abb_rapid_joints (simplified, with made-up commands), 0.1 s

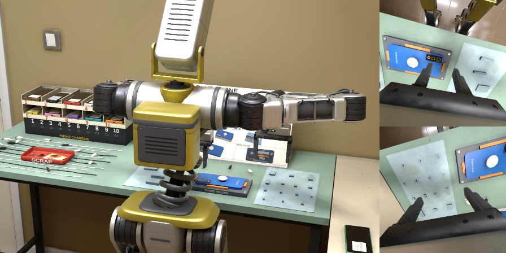R joints 95 72 -105 131 -96 81 -119, 325 -265 122, 0 0 -100, 4 100 0, 100. L joints 77 14 -93 121 -104 91 -75, 269 -9 96, 0 0 -100, 3 100 0, 49. Torso joints 419. Base. Camera -1453 -405 871, 91 22 -34, 24 -97 1
T_ROB_R: MoveAbsJ [94.6,71.8,-104.7,130.7,-95.6,81.0,-118.7], v10, fine, tool0;
T_ROB_R: g_MoveTo 100.0;
T_ROB_L: MoveAbsJ [76.6,13.7,-93.2,120.6,-104.5,91.0,-74.7], v10, fine, tool0;
T_ROB_L: g_MoveTo 49.4;
Set_torso [419.4];
Set_base [0.0,0.0,0.0];

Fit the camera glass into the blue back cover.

T_ROB_R: MoveAbsJ [94.5,71.8,-104.8,130.6,-95.7,81.0,-118.7], v10, fine, tool0;
T_ROB_L: MoveAbsJ [79.8,22.3,-89.6,127.5,-99.7,92.8,-77.2], v400, fine, tool0;
T_ROB_L: g_MoveTo 84.4;
Set_base [0.0,0.1,0.0];
